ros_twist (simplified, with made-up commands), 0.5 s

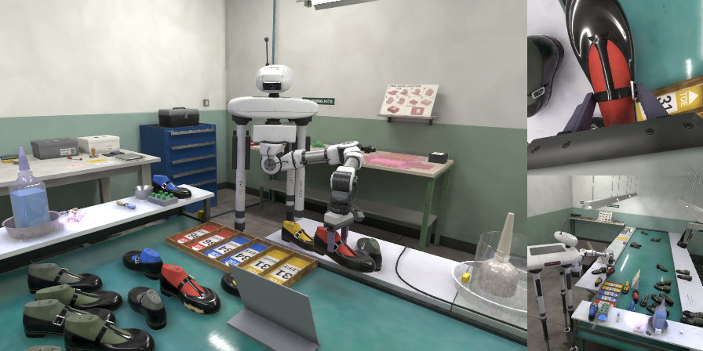R 760 163 830, 0 0 -100, 63 -78 0, 64. Base. Camera 1774 -180 1326, -97 8 -24, 8 100 2

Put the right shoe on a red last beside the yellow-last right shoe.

twist: {linear: {x: -0.203, y: -0.027, z: 0.123}, angular: {x: 0.01, y: 0.00, z: 0.09}}
gripper: {position: 0.054}
cmd_vel: {linear: {x: 0.000, y: 0.000}, angular: {z: 0.000}}
